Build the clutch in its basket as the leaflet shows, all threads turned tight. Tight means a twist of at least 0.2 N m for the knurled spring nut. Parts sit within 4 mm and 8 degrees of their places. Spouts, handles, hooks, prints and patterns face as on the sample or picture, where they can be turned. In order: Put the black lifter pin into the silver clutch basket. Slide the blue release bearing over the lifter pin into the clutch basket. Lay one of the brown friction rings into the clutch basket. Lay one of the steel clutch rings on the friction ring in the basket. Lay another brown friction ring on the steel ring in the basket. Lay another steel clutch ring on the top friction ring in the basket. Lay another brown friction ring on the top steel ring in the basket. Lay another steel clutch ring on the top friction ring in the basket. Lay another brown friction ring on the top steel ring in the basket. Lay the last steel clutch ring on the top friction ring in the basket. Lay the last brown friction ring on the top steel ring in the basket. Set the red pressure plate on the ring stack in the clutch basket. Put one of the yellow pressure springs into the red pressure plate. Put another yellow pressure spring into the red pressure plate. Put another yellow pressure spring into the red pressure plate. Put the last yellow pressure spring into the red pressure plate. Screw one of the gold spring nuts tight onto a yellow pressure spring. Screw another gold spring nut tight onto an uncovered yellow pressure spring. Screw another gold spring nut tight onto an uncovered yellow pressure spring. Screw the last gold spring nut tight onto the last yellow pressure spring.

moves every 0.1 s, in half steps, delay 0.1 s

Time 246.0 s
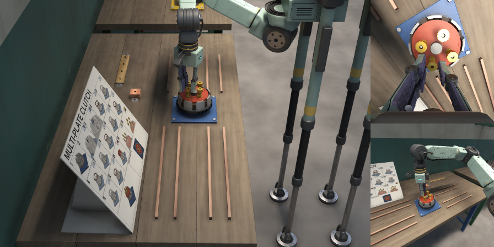C537 R499736614500600500592500460022e504686704

R500500500500380500500
R500500500500378500500e487532491
R500500500500380500500e496508496
R500500500500380502500e500500500
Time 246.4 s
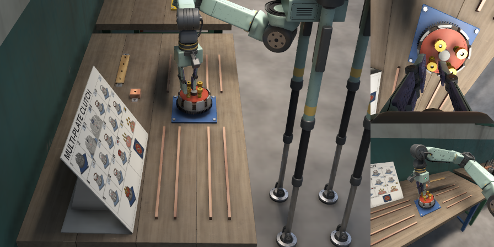C537 R499736614500600499586500552022e501695703

R500500502500378502500e502496500
R500500502502378500500e500498500
R500500500502378500500e500498498
R500500498500378500500e500498500
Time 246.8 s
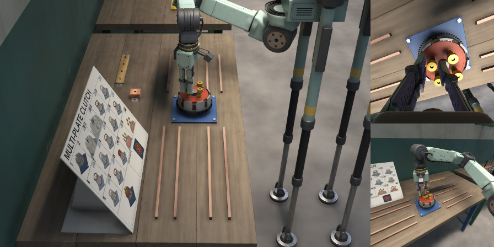C537 R499736614500600500526500596022e501694703

R498500500500386500486e502496502
R498500502500424500500
R500500500500474500500
R500500500500540500500
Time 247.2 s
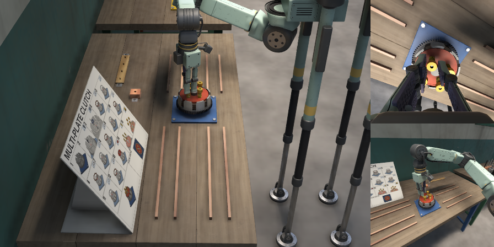C537 R498736614500600500453500588018e501694703

R500500500500592500500
R502500500500618500500e521450508
R502500500500622500500e520456506
R502500500500622500500e508482501
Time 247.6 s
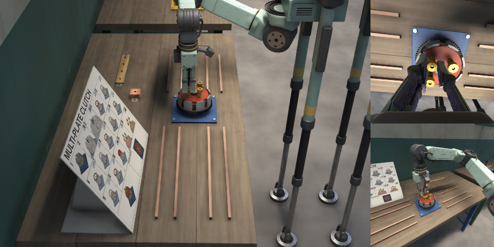C537 R498736614500600500502500600017e503689704

R502500500500620500500e498504500
R502500500500622500500e500500500
R502500500500620500500e500498500
R502500498500620500500e502496500
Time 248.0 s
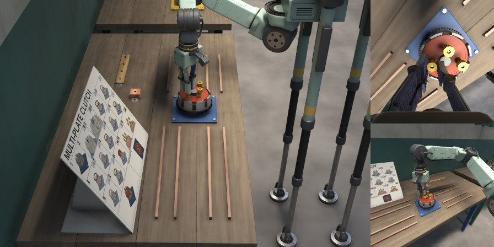C537 R499736614500600500579500562016e504686704

R500500498500620500500e498504500
R500500498498618500500e502496500
R500500498498612500510e498504500
R500500498500576500506e494512499
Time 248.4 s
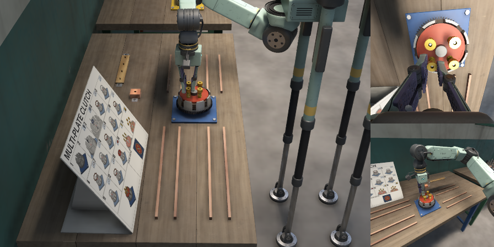C537 R499736614500600500598500481016e504686704

R500500500500524500500
R500500502500460500500
R500500500500410500500
R500502500500384500500
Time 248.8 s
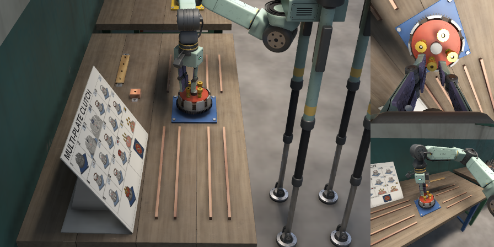C537 R499736614500600500592500460023e503689703

R500502500500380500500e490526497
R500500500500378500500e496512500
R500498500500380500500e498506500
R500500500500378500500e500500500
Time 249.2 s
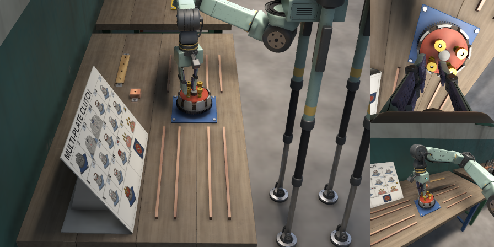C537 R499737614500600500591500542022e501694702

R498500502500380500500e500500500
R498500502500380500500e502496502
R498500500500378500500e500500500
R500500500500382500500e502496500
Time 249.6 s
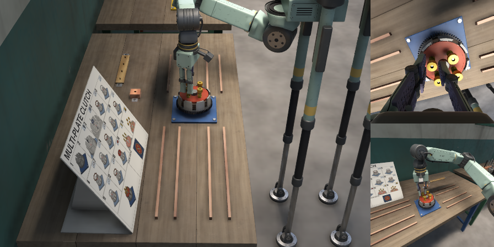C537 R498736614500600500525500597022e501695703

R500500500500388500486
R500500500500426502500
R500500500500476500500
R500500500500540500500
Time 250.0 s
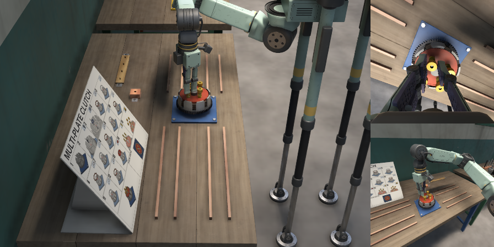C537 R498736614500600499453501588018e500696702

R500500500500592500500
R500500500500616500500
R500500500500622500500e522448506
R500500500500622500500e516462503
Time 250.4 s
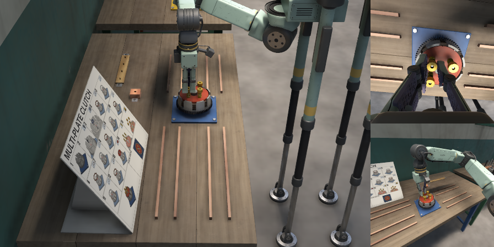C537 R499736614500600499502501600017e502691703

R500500500500620500500e508482501
R500500500500618500500e502494500
R500500500500622500500e500498498
R500500498500622500500e496506498
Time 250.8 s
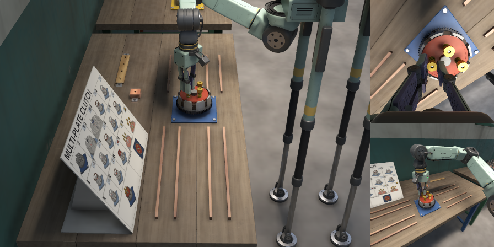C537 R499737614500600500578500563017e504686704

R500500498500622500500e500498498
R500500498500620500500e500498498
R500500498500612500510e502496500
R500500498500576500506
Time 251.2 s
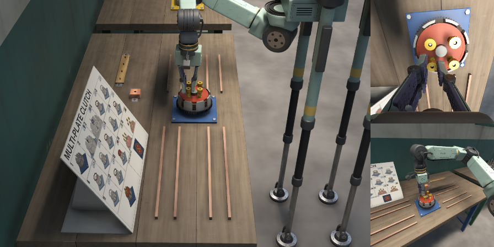C537 R499737614500600500598500480017e504686704

R500500500500532500500
hold
hold
hold
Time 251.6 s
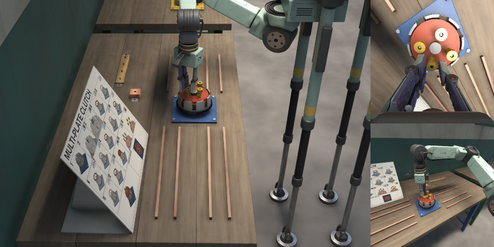C537 R499737614500600500586500448023e505685704

hold
hold
R500500500500452500500
R500500500500404500500
R500502500500380500500
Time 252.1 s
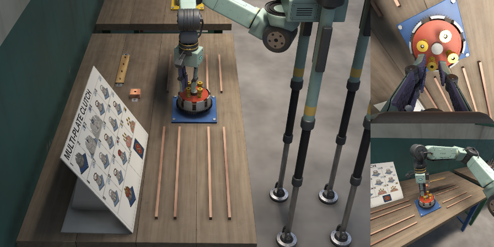C537 R499736614500600500595500468023e504686704

R500502500500378500500
R500500500500380500500e488530495
R500500500500380500500e496510498
R500500500502382500500e500498500
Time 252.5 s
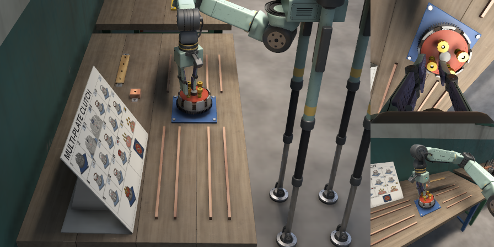C537 R499737614500600499585500553023e501695703

R500500502502380500500e500498500
R500500500500380500500e500498500
R498500500500378500500e502496502
R498500500500378500500e502496502
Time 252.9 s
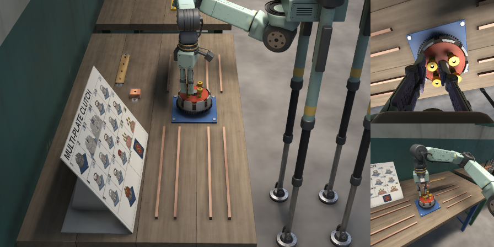C537 R499737614500600500514500599023e501695703

R500500500500388500485e502496502
R500500500500424500500
R500500500500476500500
R500500500500540500500
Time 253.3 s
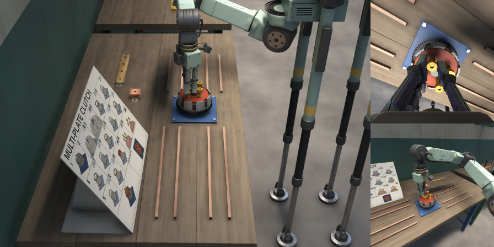C537 R499737614500600500452500588017e501694703

R500500500500592500500
R500500500500614500500
R500500500500618500500
R500500500500622500500e510480503
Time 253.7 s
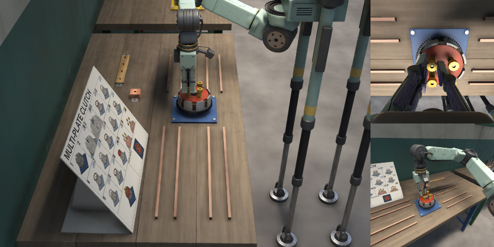C537 R499737614500600500513500599017e503689704

R500500500500622500500e500502500
R500500500500618500500e498502498
R500500500500620500500e500500500
R500500500500622500500e502494500
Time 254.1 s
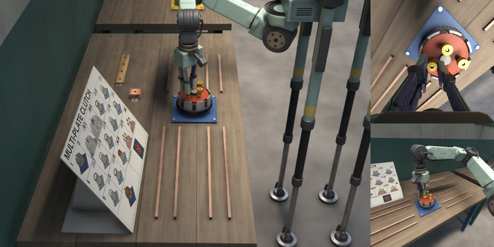C537 R499737614500600500584500554016e504686704

R500500498500620500500e498504498
R500500498500622500500e502496500
R500500498500614500510e496506496
R500500500500576500506
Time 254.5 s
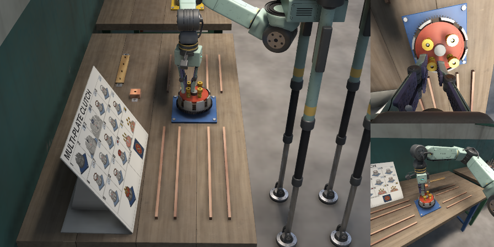C537 R499737614500600500595500470017e504686704

R500502500500524500500e494512499
R500500502500460500500
R500500500500408500500
R500500500500384500500
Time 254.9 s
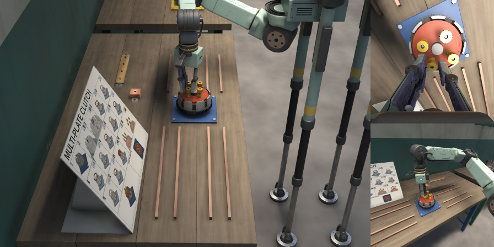C537 R499737614500600500595500469023e503689703

R500500500500380500500e490524495
R502500500500378500500e496510498
R500500500500380500500e498506498
R500500500500378500500e500502500
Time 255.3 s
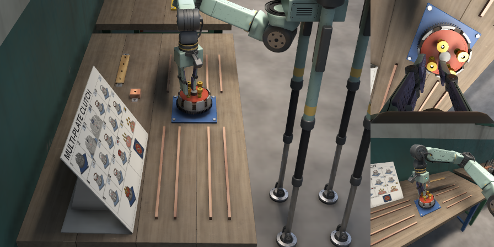C537 R499737614500600500579500561023e501695703

R498500502500380500500e500500500
R498500502500382502500e502496502
R500500500500378500500e500500500
R500500500502380500500e500496496
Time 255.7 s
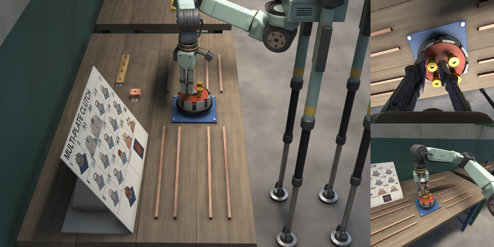C537 R498737614500600499515501599023e501695703

R500500500500386500485
R498500500500424500500
R500502500500476500500
R500500500500540500500e508478505
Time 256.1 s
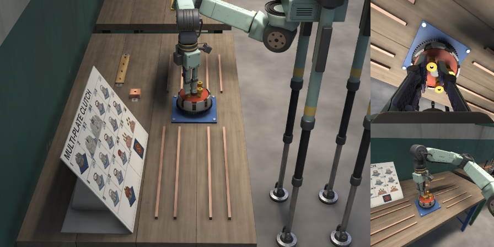C537 R498737614500600500452500588017e500697702

R500500500500592500500
R500500500500618500500
R502500500500620500500
R502500500500620500500e514468503
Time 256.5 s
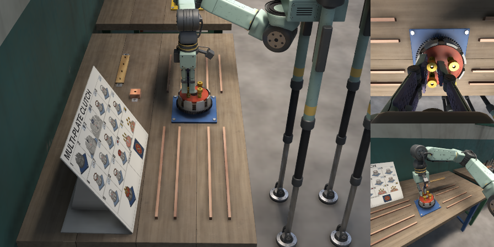C537 R498737614500600500514500599017e502691703

R500500498500620500500e508482501
R500500498500622500500e502494498
R500500498500622500500e500498498
R500500498500620500500e496506498
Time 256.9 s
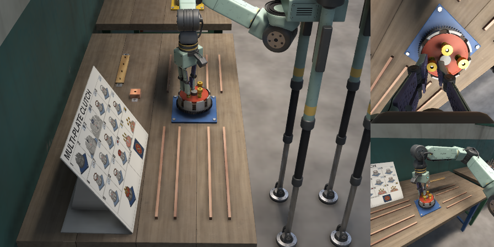C537 R499737614500600500585500553016e504686704

R500500498500618500500e500498498
R500500498500620500500e500500498
R500500498500614500510e502496498
R500500498500574500506
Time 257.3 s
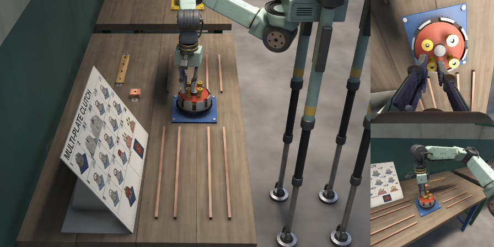C537 R499737614500600500595500470017e504686704

R500500500500524500500
R500500500500460500500
R500500502500410500500
R500502500500384500500
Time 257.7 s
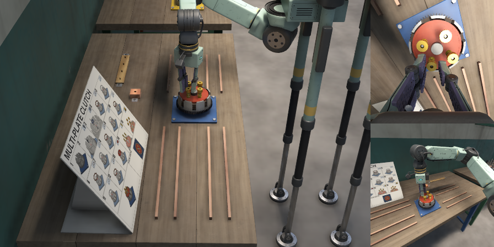C537 R499737614500600500595500469023e504686703

R500500500500380500500
R500500500500380500500e487532491
R500500500500380500500e494514497
R498500502500378500500e500498500
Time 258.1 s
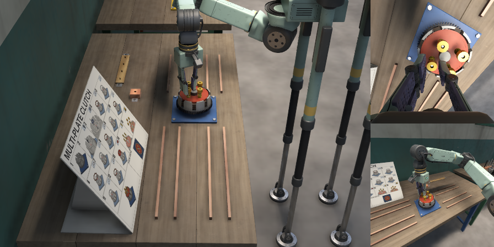C537 R499737614500600499585500552023e501695703

R498500502502378500500e502494500
R498500500500378500500e502496500
R500500500500380500500e500500500
R500500500500382502500e498506502
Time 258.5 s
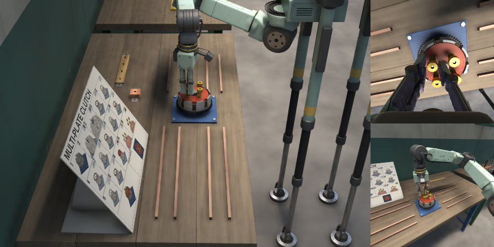C537 R498737614500600500514500599023e501695702

R500500500500388502485e502496500
R500500500500424500500
R500500500500470500500
R500500500500492500500
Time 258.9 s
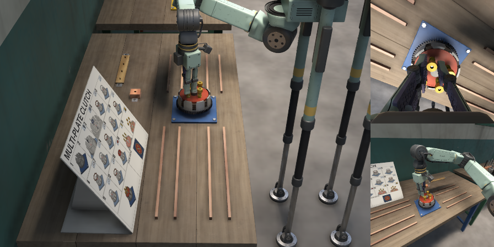C537 R498737614500600500452500588017e501694703

hold
hold
hold
hold
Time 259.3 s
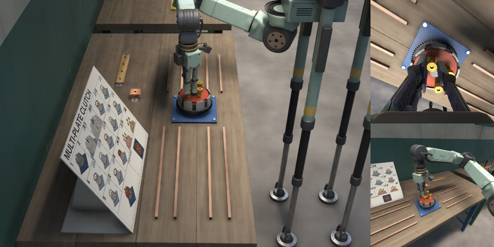C537 R498737614500600500450500587017e501695703

R500500500500548500500
R500500500500596500500e516458505
R500500500500620500500
R500500498500620500500e518458504
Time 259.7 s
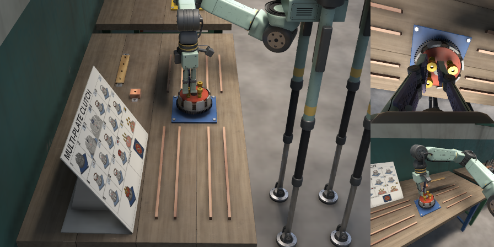C537 R498737614500600500492500600016e502691703

R500500498500620500500e508482501
R500500498500622500500e498504500
R500500498500622500500e498504500
R500500498500618500500e500500500
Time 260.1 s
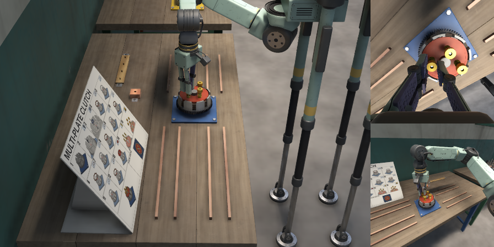C537 R499737614500600500571500570016e504686704

R500500498498620500500e502496500
R500500498498620500500e498504500
R500500498500620500500e500498500
R498500498500612500510e496508500
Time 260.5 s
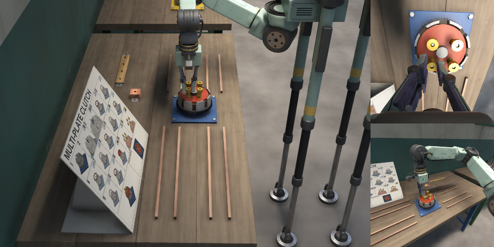C537 R499737614500600500600500492016e504686704

R498500498498576500506e494514499
R498500498500524500500
R500500500500460500500
R502500500500408500500
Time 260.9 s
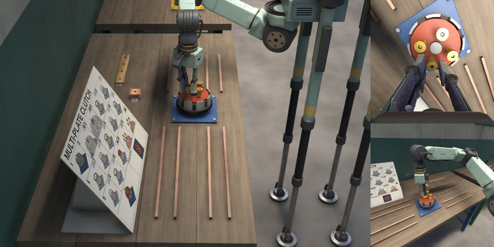C537 R498737614500600500588500453023e503688703

R502500500500382500500
R500500502500380500500e490526497
R500500502500380500500e496512500
R500500502500380500500e498506500
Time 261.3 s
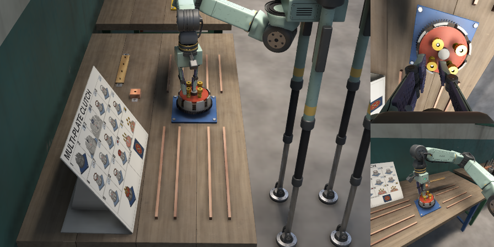C537 R499737614500600500594500533023e501694702

R500500500500380500500e500500500
R498500500500380500500e500500500
R498500500500378502500e502496500
R498500500500380502500e500500500
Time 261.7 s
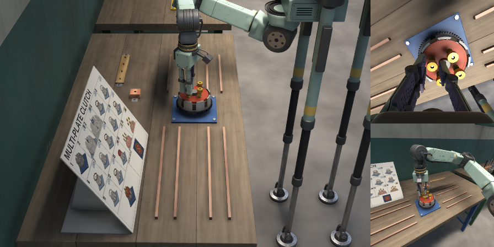C537 R498737614500600500537500593023e501695703

R500500500500378500500e502494500
R500500500500386500485
R500500500500426500500
R500502500500476500500
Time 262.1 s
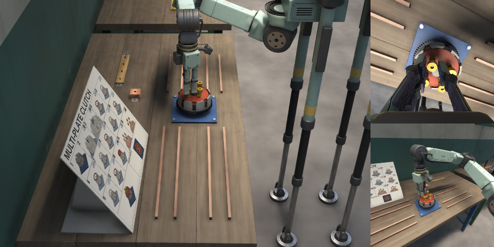C537 R498737614500600499457501590018e501695703

R500500500500540500500
R500500500500592500500
R500500500500616500500
R502502498500620500500e522448506
